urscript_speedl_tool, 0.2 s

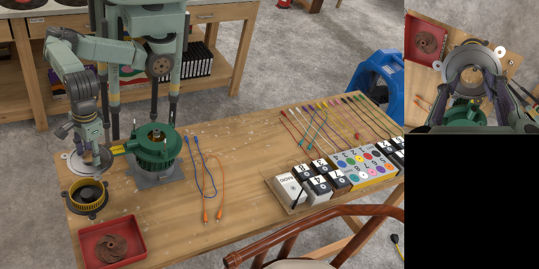R -223 803 721, 1 100 0, -70 0 71, 52. Base. Camera 998, 9 69 72, 99 -13 0

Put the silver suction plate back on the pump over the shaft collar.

speedl(in_tool([-0.180, -0.022, -0.167, -0.03, 0.03, 0.05]), a=5)
rq_move(161)
set_base([0.000, 0.000, 0.00])
